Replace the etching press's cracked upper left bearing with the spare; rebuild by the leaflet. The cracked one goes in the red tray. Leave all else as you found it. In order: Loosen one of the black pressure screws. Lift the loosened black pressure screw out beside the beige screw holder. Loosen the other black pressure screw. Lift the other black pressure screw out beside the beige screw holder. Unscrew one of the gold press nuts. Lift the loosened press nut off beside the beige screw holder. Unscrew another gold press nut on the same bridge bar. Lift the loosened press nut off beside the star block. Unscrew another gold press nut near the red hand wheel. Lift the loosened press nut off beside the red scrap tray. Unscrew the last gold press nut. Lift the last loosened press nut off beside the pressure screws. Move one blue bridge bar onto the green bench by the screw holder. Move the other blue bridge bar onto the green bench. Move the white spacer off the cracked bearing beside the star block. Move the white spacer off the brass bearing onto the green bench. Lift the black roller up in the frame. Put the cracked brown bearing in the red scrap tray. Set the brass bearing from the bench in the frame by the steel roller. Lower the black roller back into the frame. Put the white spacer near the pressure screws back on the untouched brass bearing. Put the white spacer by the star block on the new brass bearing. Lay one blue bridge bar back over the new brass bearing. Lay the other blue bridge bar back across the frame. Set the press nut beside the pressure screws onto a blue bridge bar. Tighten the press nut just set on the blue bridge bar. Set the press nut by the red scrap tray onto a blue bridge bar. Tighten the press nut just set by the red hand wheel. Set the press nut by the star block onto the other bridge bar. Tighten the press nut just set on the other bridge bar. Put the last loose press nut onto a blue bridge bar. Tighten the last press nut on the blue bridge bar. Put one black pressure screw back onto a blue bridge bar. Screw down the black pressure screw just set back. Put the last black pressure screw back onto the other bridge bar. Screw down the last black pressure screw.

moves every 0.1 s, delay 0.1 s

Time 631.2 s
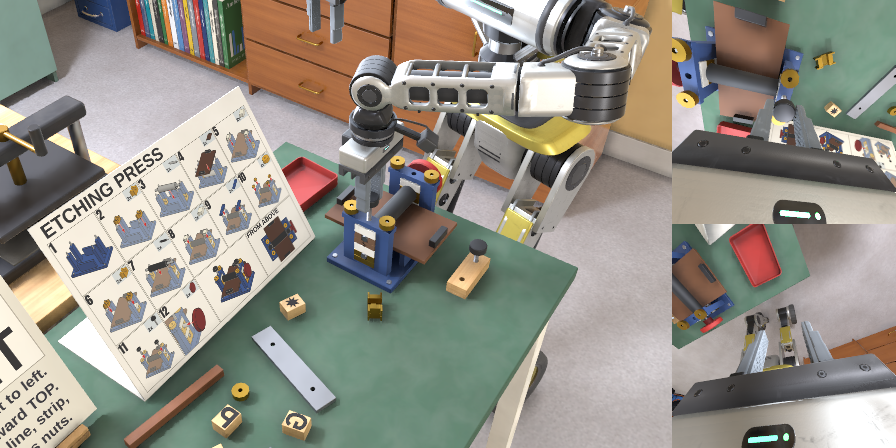C543 R495663552500600500434500575048e475616622 L513693473500600500465500406028e584630460

L501500500501441500500
L501500500500441500500
L501500500501440500500e499490504
L501500500501440500500
L501500501501440500500
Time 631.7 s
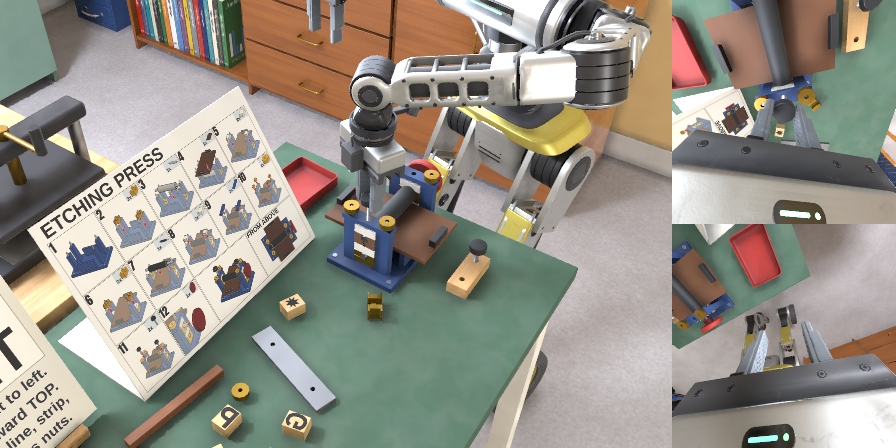C543 R495663553500600500434500575048e475616622 L513693473500600500569500427028e583625462

L501500501501441500500
L501499501501441500500
L500499501501440500500
L500498501500440500500e499488506
L500498501500441500500
